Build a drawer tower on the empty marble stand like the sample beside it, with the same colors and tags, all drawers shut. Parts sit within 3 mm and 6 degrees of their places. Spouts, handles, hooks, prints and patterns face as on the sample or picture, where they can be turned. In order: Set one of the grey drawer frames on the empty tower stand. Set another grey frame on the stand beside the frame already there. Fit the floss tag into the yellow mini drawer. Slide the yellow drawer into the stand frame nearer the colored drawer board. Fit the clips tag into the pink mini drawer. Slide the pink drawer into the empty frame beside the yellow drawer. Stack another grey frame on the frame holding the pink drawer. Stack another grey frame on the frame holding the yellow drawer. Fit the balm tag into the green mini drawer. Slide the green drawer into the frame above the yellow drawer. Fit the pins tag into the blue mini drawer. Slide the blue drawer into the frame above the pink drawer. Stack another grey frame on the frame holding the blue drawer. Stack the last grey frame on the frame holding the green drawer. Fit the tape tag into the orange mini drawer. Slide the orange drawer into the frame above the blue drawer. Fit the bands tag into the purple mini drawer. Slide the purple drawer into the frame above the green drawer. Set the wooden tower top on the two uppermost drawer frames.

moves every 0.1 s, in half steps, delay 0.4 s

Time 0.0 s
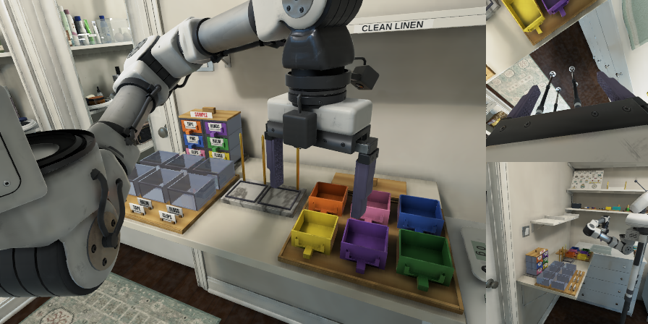C525 R518551327500600500572500431110e456511391

hold
B500501505
B501504519
B503508537
B504512553
B505514562
B505515566
B504514562
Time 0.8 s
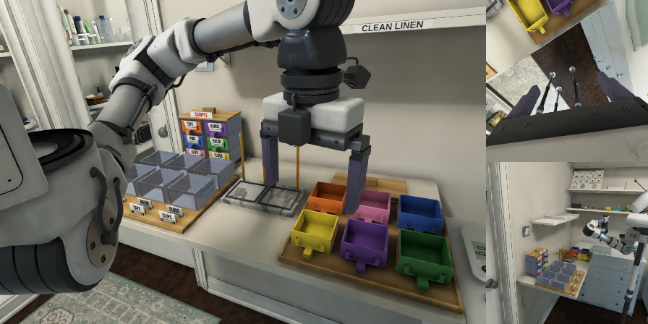C525 R515551334500600500575500434110e449511395

B503512553
B502508537
B502504519
hold
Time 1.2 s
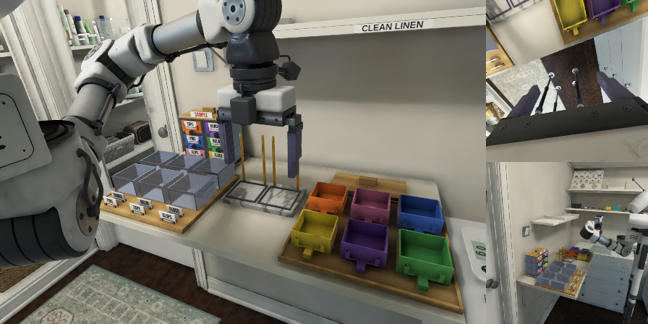C525 R497551358500600500586500449110e422511406

hold
hold
hold
hold
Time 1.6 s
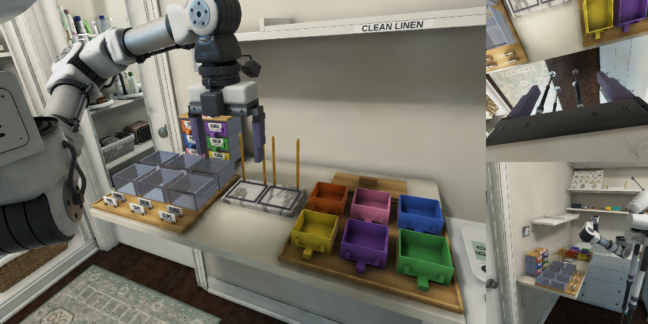C525 R489551367500600500589500455110e410511409

hold
R495508512502500500460
R486520526504500499460
R477536549505500497460
R469548566507500496500
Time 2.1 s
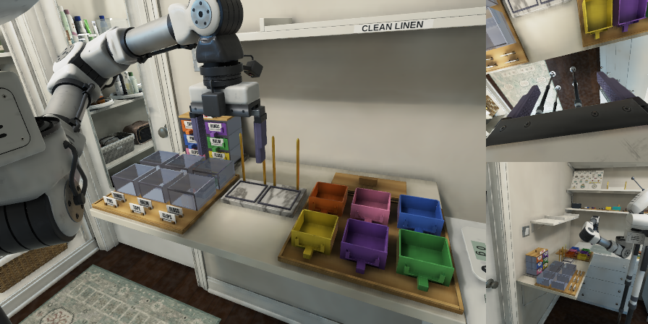C525 R490551366500600500589500455110e411511409

R464556577509500496500
R462558580511500495460
R463558582511500495460
R461558582511500495460
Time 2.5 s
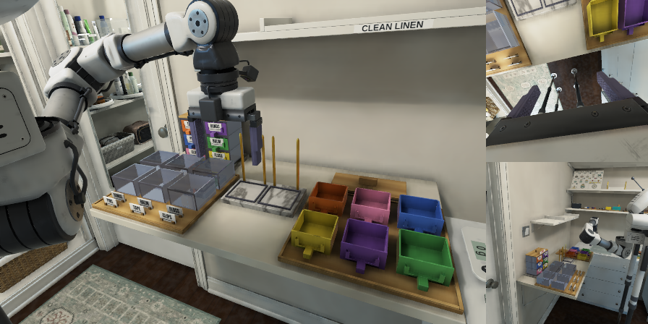C525 R487554372501600502589500455110e406514410

R461558582511500495460
R461558582511500495461
R463558582511498495500
R463558582511498495500
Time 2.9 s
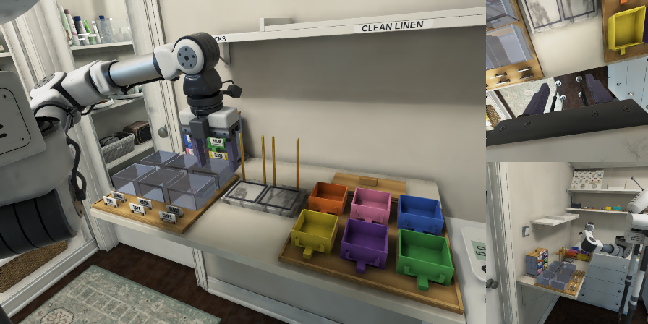C525 R480566388505600509589500455068e392526409

R462556580511500495500
R465552573509500496500
R473542556507500496500
R483528539506500499500
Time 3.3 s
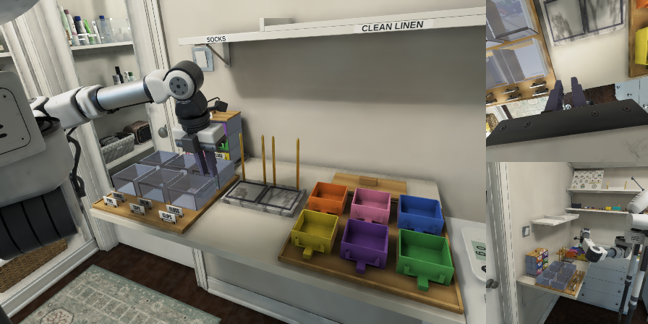C525 R471580407509598517589500455014e375540403

R491514521504500499500
hold
hold
hold
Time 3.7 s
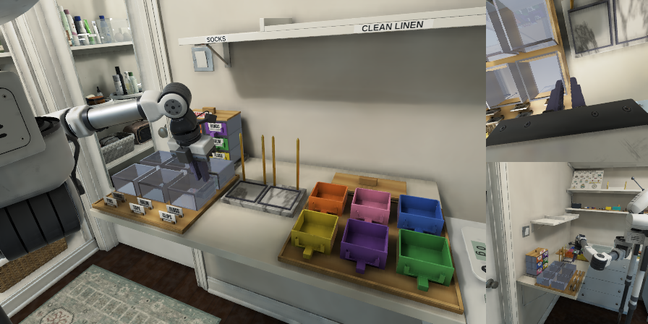C525 R465589420512597522589499455014e368546398

hold
hold
R502498500
hold
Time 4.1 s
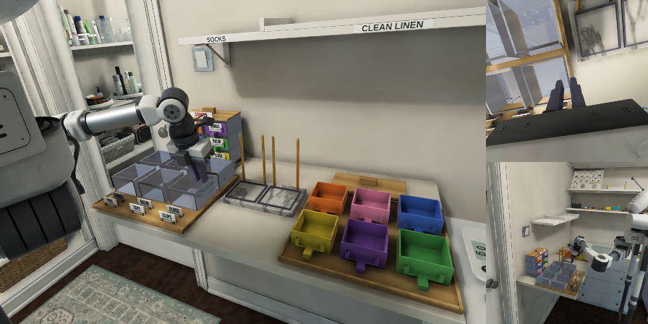C525 R464590422512597523589500455014e367546397

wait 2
R502512500
R504526499
R504538499
R502540500
R500532500
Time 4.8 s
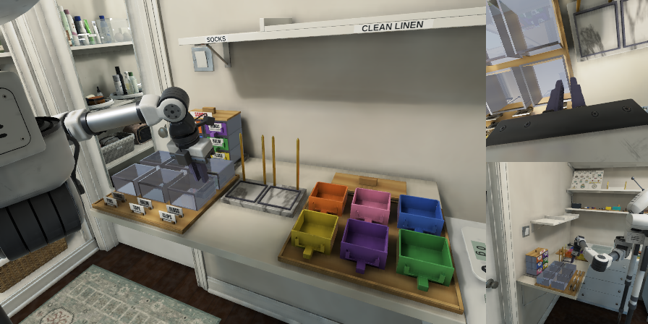C525 R465590422512597523589500455014e368546398

R500522500
R500512500
hold
hold
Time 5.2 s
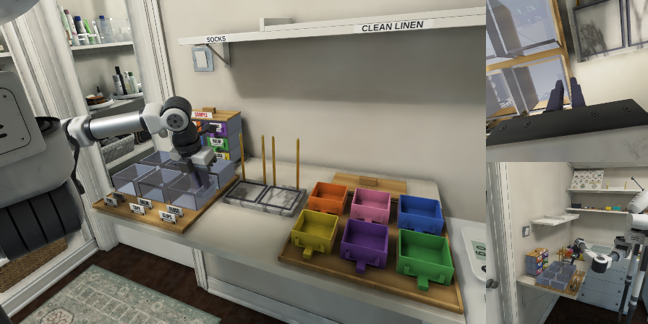C525 R465598422512597523589500455014e368550398

R500500500500500500486
hold
hold
hold
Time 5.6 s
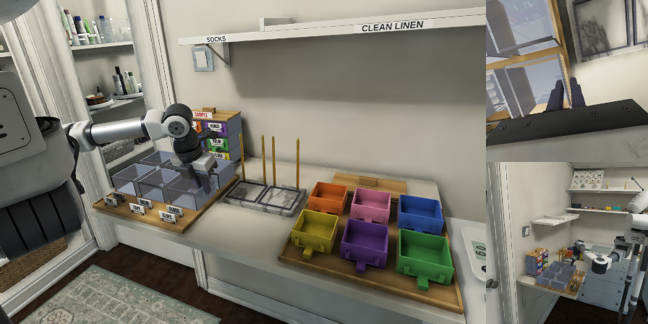C525 R465600422512597523589500455014e368551397

hold
hold
R502484500
R507468496
R520446491
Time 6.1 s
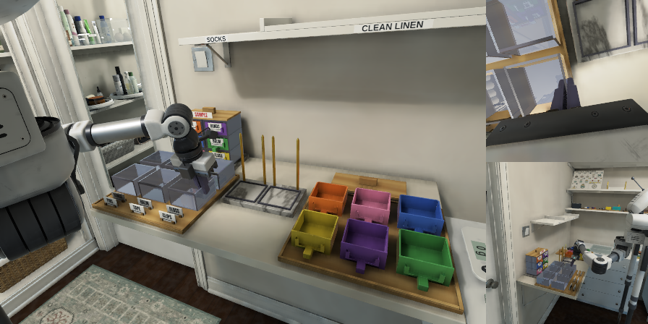C525 R465600422512597523589500455003e368551397

R539434484
R560430483
R573438486
R582456492
R586476499
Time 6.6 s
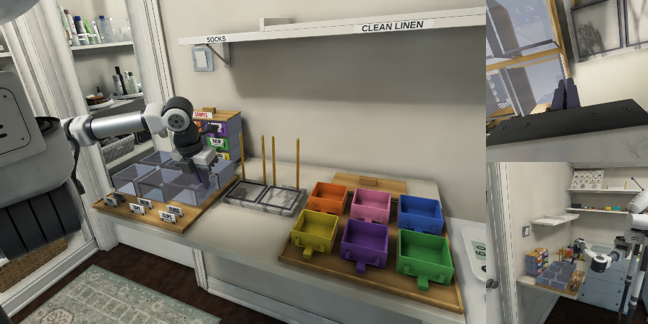C525 R467594421512597523589500455003e369547399

R582498508e581498535
R574518516e569510528
R566542525
R559556528
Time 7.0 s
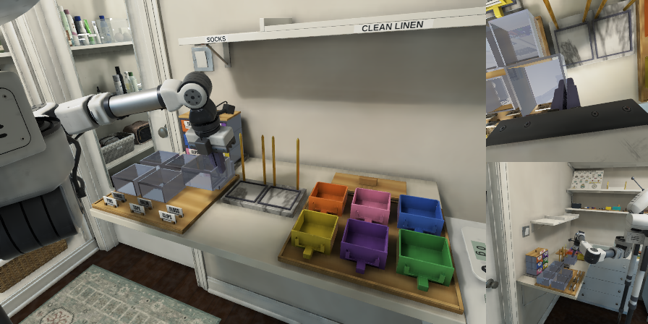C525 R481582418512597523589500455003e384539407

R544554526
R528540520
R511522510
hold
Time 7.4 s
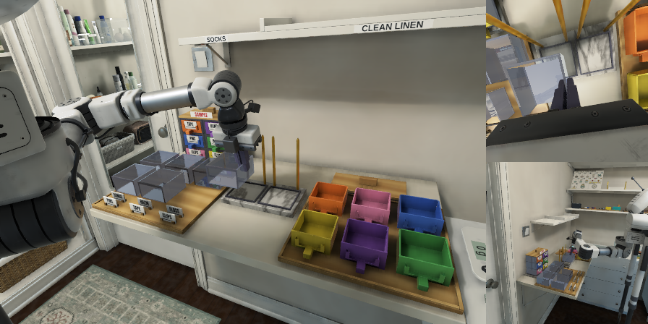C525 R498586421512597523589500455003e402541414

R500500500
hold
R500500502
R505508503
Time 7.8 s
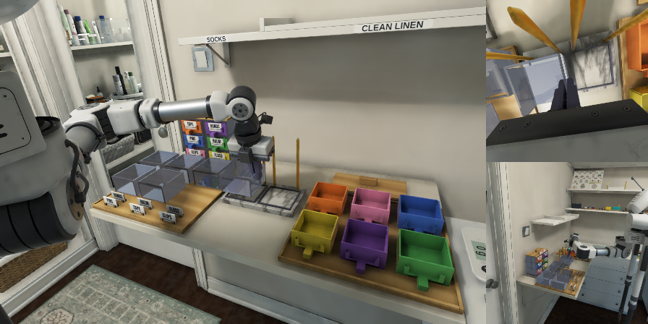C525 R503594425512597523589499455003e405543415

R510514506
R510518506
R505516503
R500512500
R500508500500500502511
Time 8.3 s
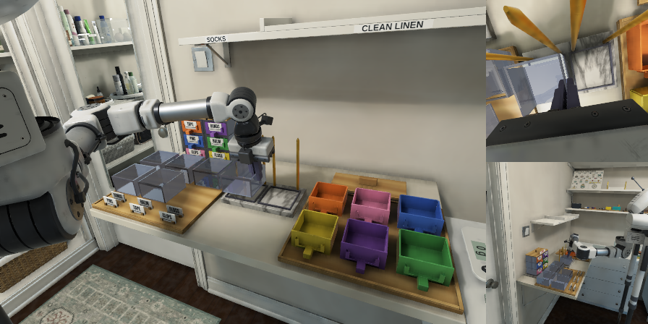C525 R504595425512597523589499455003e406544415

hold
hold
hold
hold
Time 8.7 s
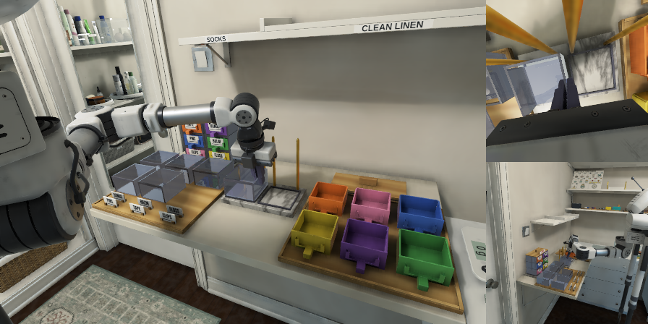C525 R505598426512597523589499455003e406545416

hold
R500484500
R498468500
R495460503
R488464509
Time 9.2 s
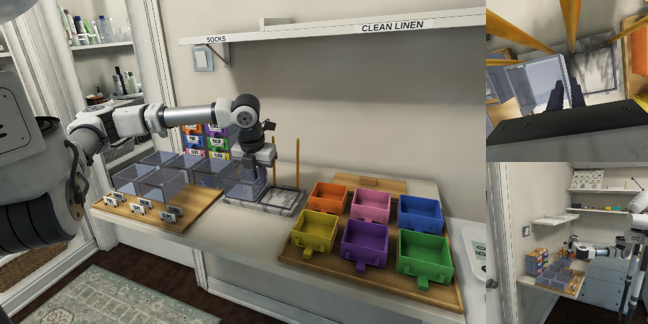C525 R505598426511597523589500455014e407545416

R471466526
R451468543500500498500e450496488
R433476560e436506483
R422490567
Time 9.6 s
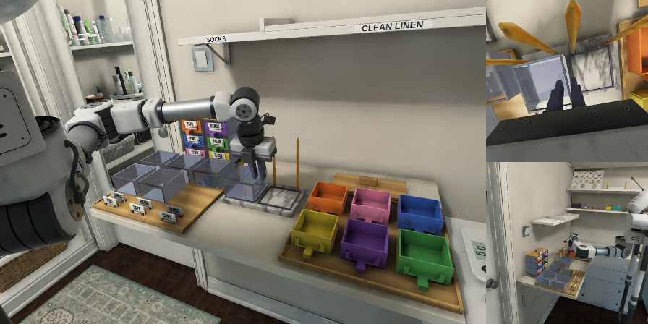C525 R504593426511597523589500455014e407542416

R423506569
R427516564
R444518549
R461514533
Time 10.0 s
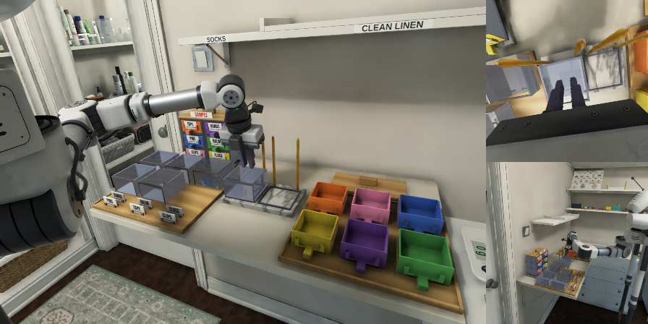C525 R496587434512597523589499455014e398541413

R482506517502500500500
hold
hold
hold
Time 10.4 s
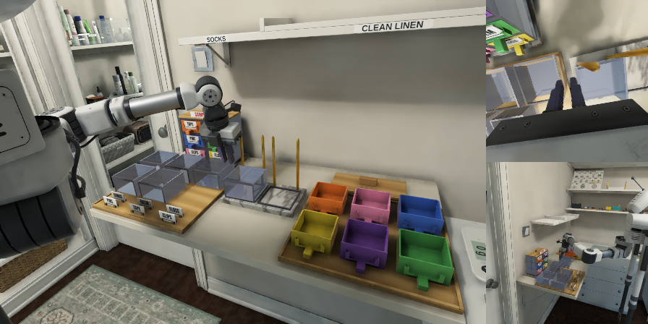C525 R481589447512597523589499455014e387543409

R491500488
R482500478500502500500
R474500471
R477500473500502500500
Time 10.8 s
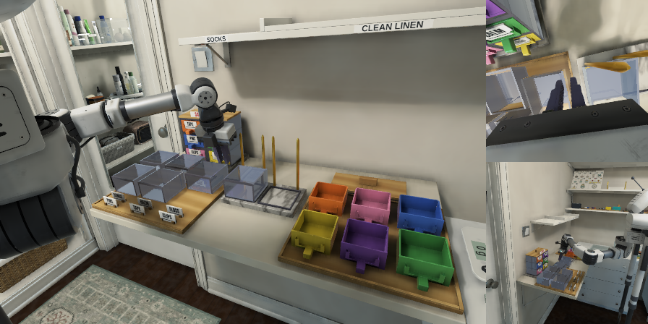C525 R479590449513596524589499455014e385544408

R485500481
hold
hold
hold
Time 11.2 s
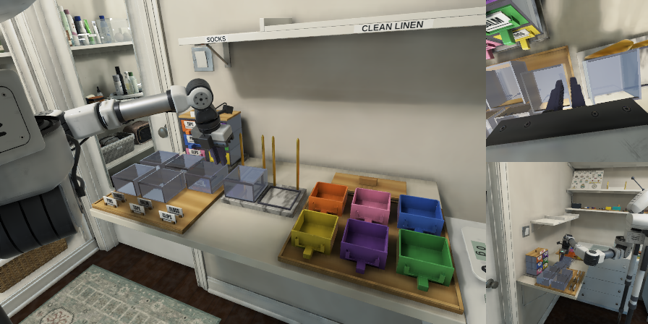C525 R476590445513596524589499454014e381544406

R500514500
R500528500
R500540500
R500540500
R500534500e498524499
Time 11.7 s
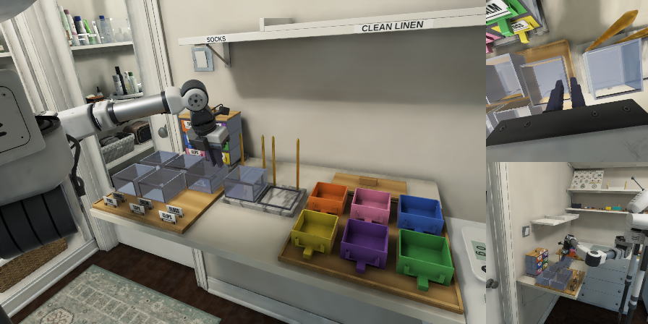C525 R474590443513596524589499454014e379544405

R500524500e498520499
R500512500
hold
hold
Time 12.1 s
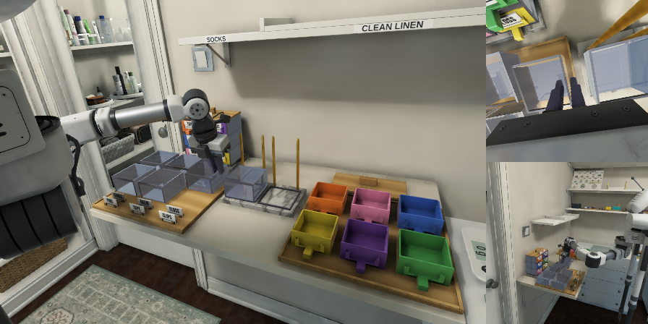C525 R474596443513596523589499454014e379547405

R500500500500500500486
hold
hold
hold
hold
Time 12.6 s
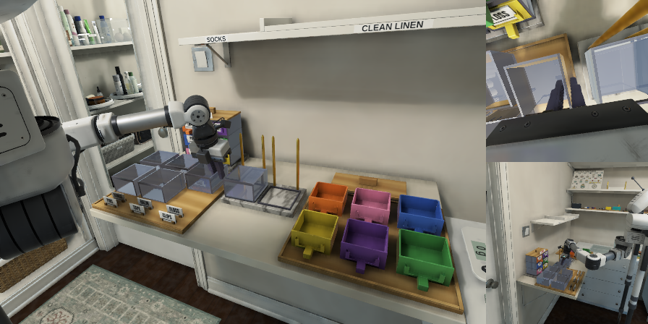C525 R474600443513596524589499454014e379549405

hold
hold
hold
R501484498
R505462495
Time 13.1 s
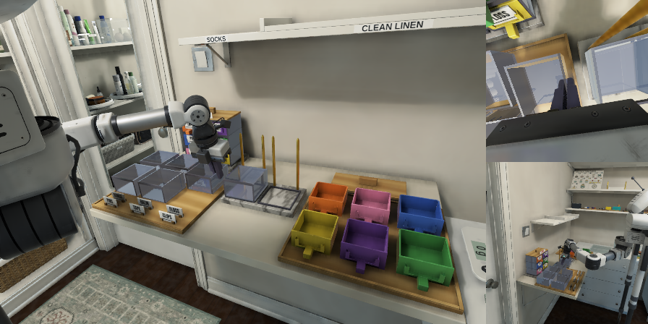C525 R474600443513596524589499454003e379549405

R512432483
R523414469
R536406456500500502500
R548410447
R563426441e557458523
R575442438
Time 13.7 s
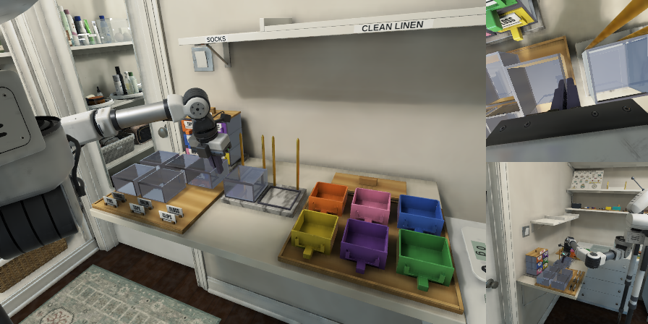C525 R476590441513596523589499454003e380543406

R587464435
R593478435
R598496440
R601506443
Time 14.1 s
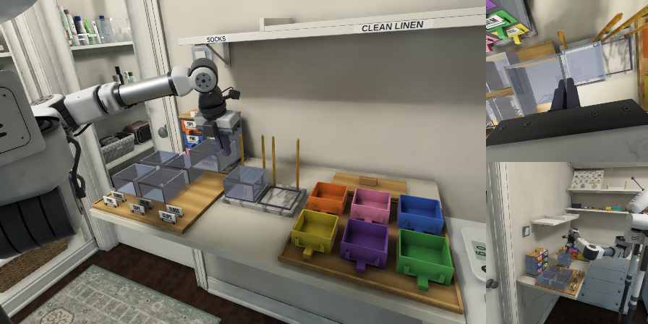C525 R484575431512596524589500454003e388535409

R601518450
R596530457502498500500
R581544471
R563554486
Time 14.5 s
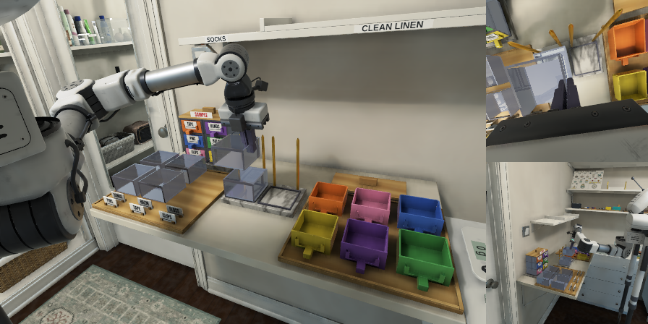C525 R505570417512597523589500454003e411528415

R542568502e538540505
R524574513
R508568516
R500550516
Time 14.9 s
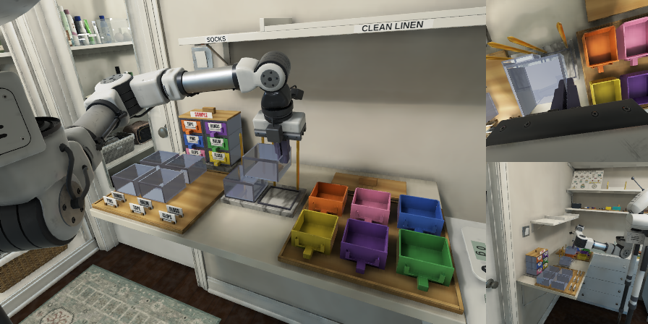C525 R523577409512596524589500455003e429530416

R496526509
hold
hold
hold
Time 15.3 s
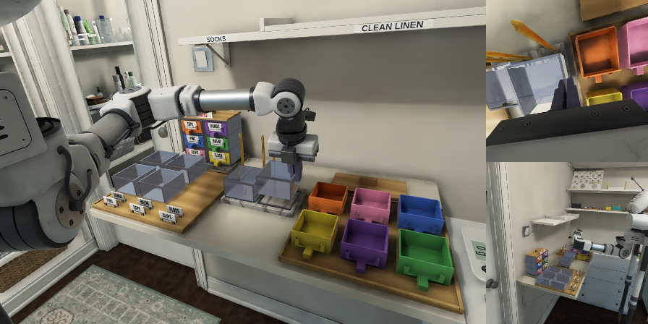C525 R528590411512596524589500455003e432536416

R501508506
R501516512
R501520512
R500516506
R500510502
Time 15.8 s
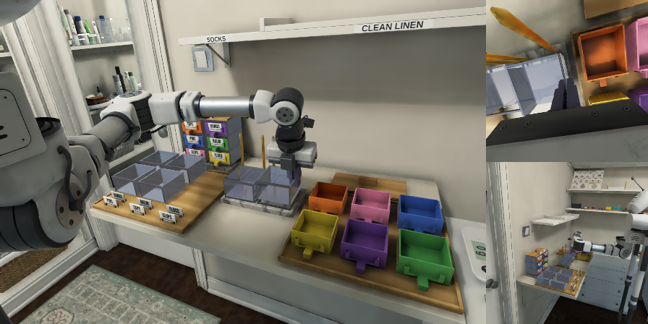C525 R528593412512596524589500455003e431538417

R500508502500500500511
hold
hold
hold
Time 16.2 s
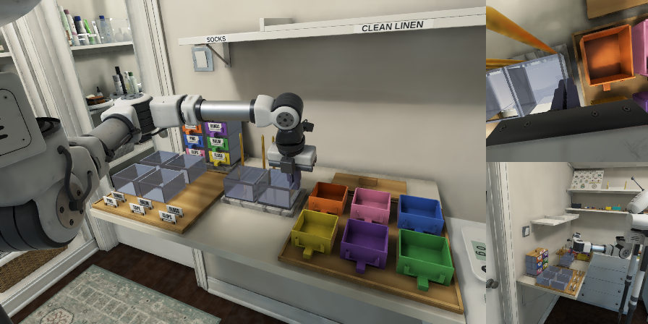C525 R528597414512596524589500455003e431540417

hold
hold
R500482498
R500468498
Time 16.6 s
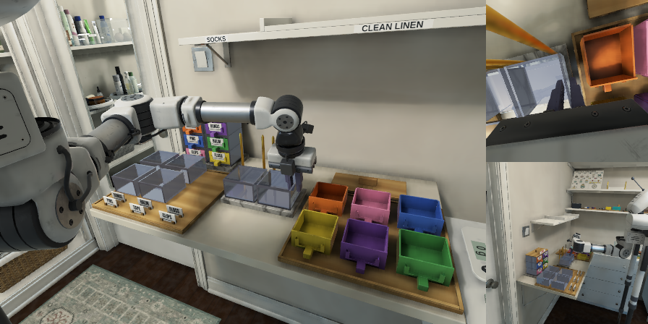C525 R528598414512596524589500455014e431540417

R494464500
R484472500499500502540
R456478499497500503540
R431480497495500503540
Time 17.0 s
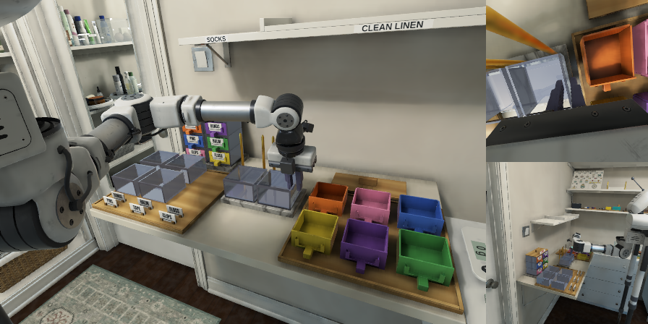C525 R528596414512596524589500455014e431540417

R406482495492500502540e409502498
R391484494491500504540e397504493
R385486494489500505531e391506486
R382490491489500505500
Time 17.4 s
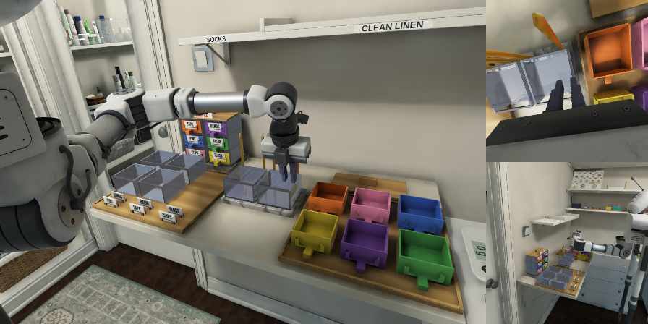C525 R520590414511597522589500455021e424536417

R382498491489500505500
R384506490491500506500
R386518490491498506500
R385528488489498507500
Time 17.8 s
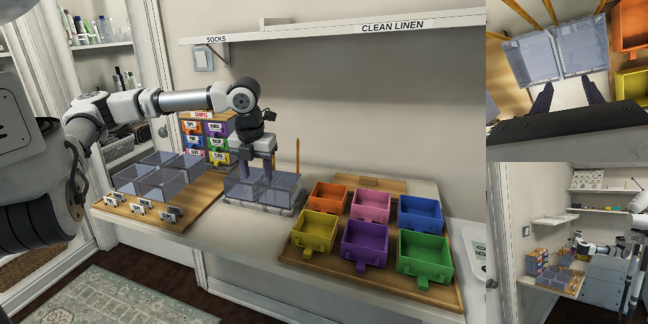C525 R500587413509598516589500455054e408536415

R386534490489500505500
R388534489489500505500
R390532491491500504500
R399530491491500504500
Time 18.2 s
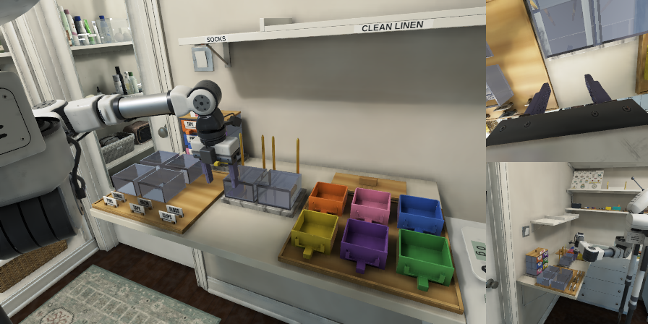C525 R474590410505599509589500455066e380540405

R420524493493500504500e440522443
R445516495495500503500
R472510497
R489504499
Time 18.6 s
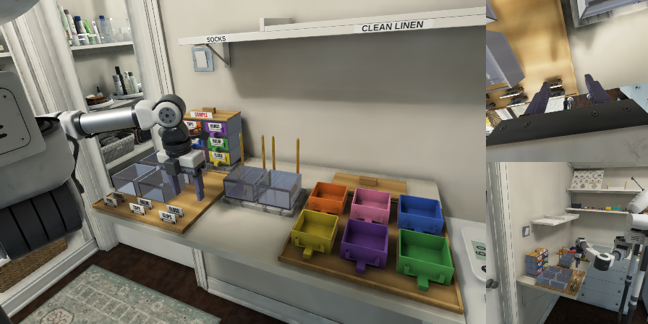C525 R454596409503600503589499455066e365543395

hold
hold
hold
R500514500
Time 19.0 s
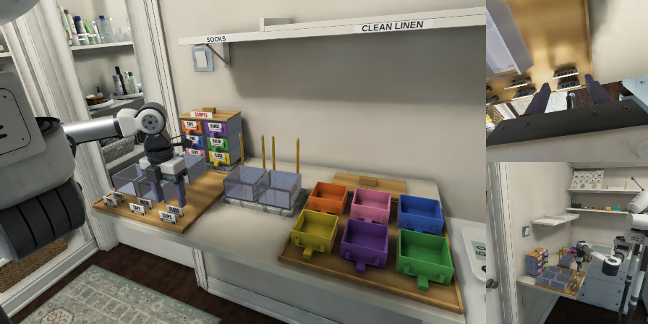C525 R444599408501600500589499455066e355547385

R498526500
R498530500
R500522500
R500512500
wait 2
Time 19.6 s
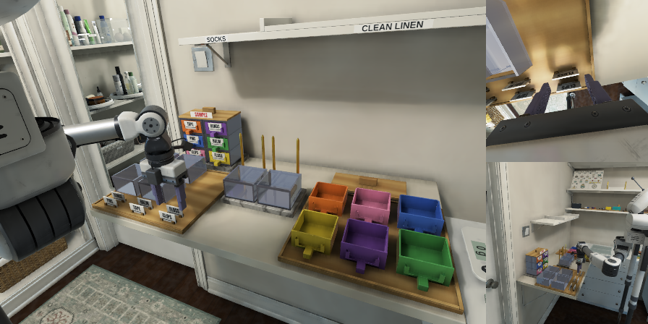C525 R444602408501600500589500455066e355549385

R500500500500500500482
hold
hold
hold
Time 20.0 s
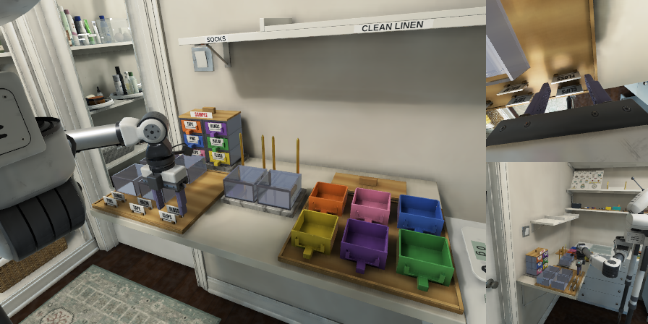C525 R444605408501600500589500455066e355549385

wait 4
R502488500
R506476499
R520474491
R540480480
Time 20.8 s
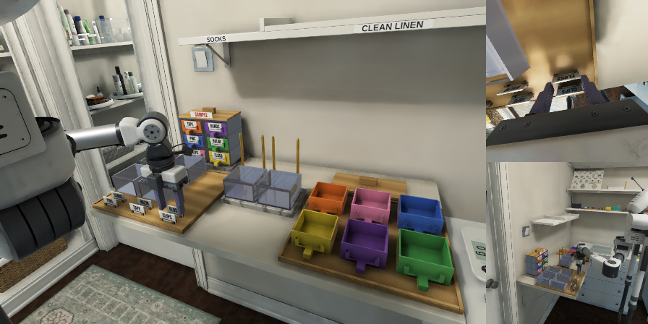C525 R444605408501600500589500455053e355549385

R566484467
R588482457
R601480450
R604480447e605484574
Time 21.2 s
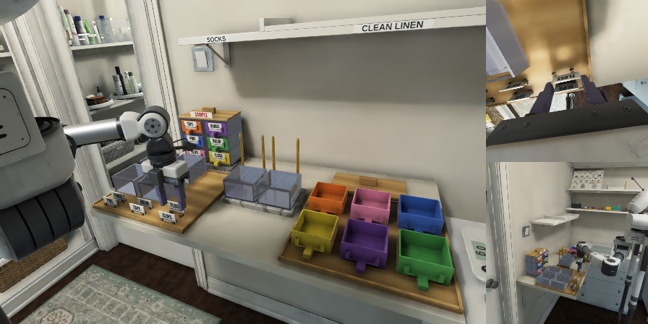C525 R446601407501600500589499455053e356547386

R604480447e614486568
R604482447e622486560
R604482447e628482550
R604482445e630480539
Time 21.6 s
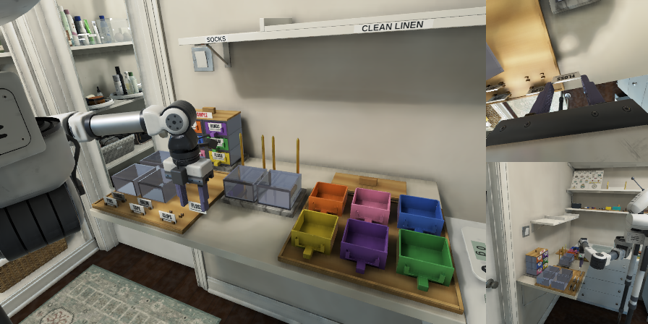C525 R464597398500600501589500455053e370544399

R604484445e631480529
R604486445e632482518
R606488444e632486510
R603492443e630492500
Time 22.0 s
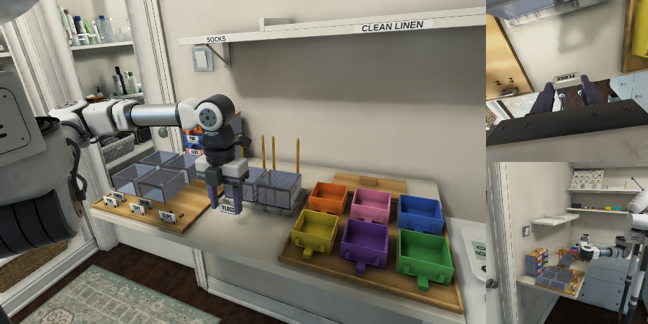C525 R488593385500600500589500455053e402539414

R601498443
R594502447
R574504459
R553504472
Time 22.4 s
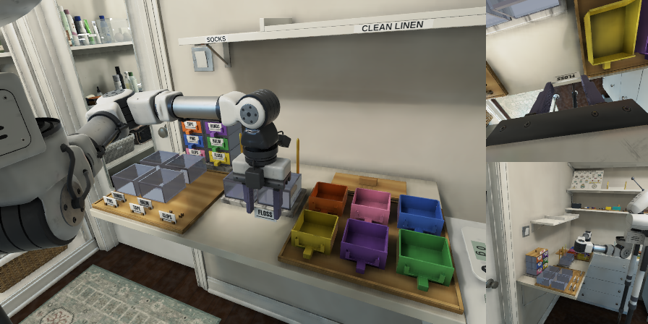C525 R509590373500600500589500455053e429536417

R526504487500500500500
R509502496
hold
hold
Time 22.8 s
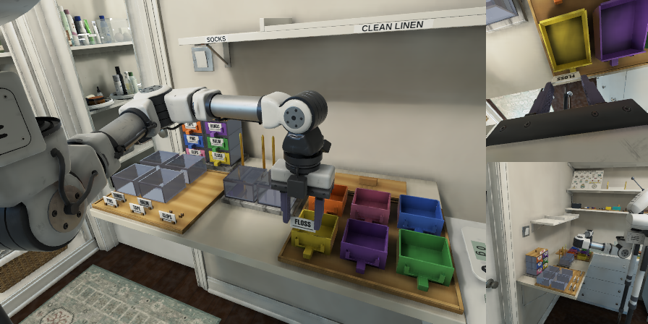C525 R525591364500600500589500455053e448535414

hold
hold
R498500500
hold
R499500502
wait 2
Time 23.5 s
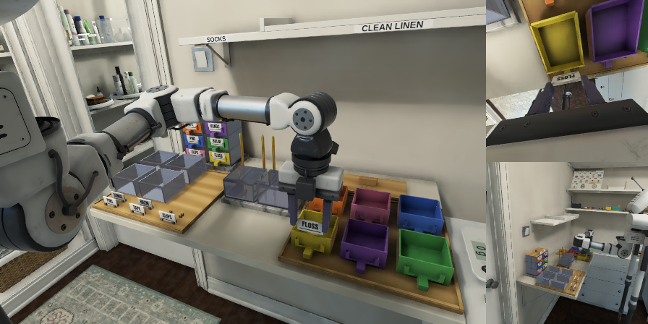C525 R526591364500600500589500455053e449535413

hold
R500516500
R502530501
R502536501
R502532501
